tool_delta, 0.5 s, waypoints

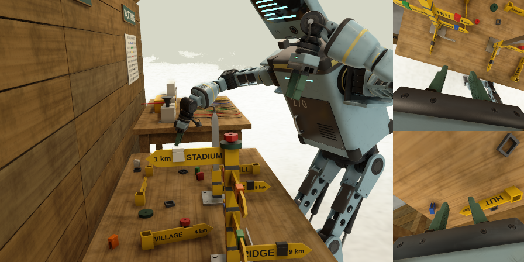R -117 495 1831, -31 95 5, -19 -1 -98, 43. L 286 156 1081, -29 96 -3, -12 -1 99, 47. Base. Camera 610, -1 23 97, 100 4 0

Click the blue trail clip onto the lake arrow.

R431387553511501534500 L500500500 B500500500
